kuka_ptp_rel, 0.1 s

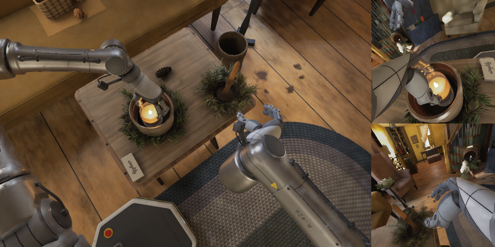R joints 98 25 -78 95 -140 72 -32, 648 190 920, 36 68 -64, 88 -47 0, 62, tips 12 12 134, 25 89 135, 7 90 135, -11 44 71. L joints -4 101 -8 119 132 -51 -47, 420 426 781, -16 -14 -98, -51 86 -4, 59, tips 12 -10 134, 25 -86 136, 7 -85 134, -11 -47 61. Torso joints 538. Camera 348 134 1498, 19 24 -95, 81 -59 2

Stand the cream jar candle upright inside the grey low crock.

R: GRIP(61.5)
L: PTP_REL {A1 -0.08, A2 0.13, A3 0.11, A4 0.01, A5 0.16, A6 0.02, A7 -0.04}
L: GRIP(59.1)
L: SET_thumb({thumb_x 2.0, thumb_y 12.1, thumb_z 1.0})
L: SET_index({index_x 0.0, index_y -2.0, index_z 0.0})
L: SET_middle({middle_x -0.1, middle_y -8.6, middle_z 2.5})
